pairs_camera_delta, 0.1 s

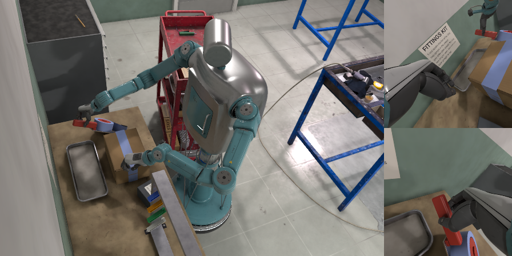R -574 -23 1822, -26 83 49, -81 -46 36, 16, tips 18 32 123, 23 65 126, 6 61 124. L -276 180 1558, -28 58 77, 96 21 19, 4, tips 15 -37 124, 22 -56 125, 4 -56 125. Base. Camera 1526, 11 -67 -73

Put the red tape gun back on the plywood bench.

R: position x=-23 y=+5 z=+31 rotation rx=-3.1 ry=+1.8 rz=+8.8 grip=-15 thumb thumb_x=+2 thumb_y=+34 thumb_z=-15 index index_x=-3 index_y=-30 index_z=-13 middle middle_x=-1 middle_y=-7 middle_z=-2 | L: position x=+0 y=+0 z=+0 grip=+1 thumb thumb_x=+0 thumb_y=+0 thumb_z=+0 index index_x=+0 index_y=+0 index_z=+0 middle middle_x=+0 middle_y=+0 middle_z=+0 | base forward=+0 left=+0 turn_left=+0.0
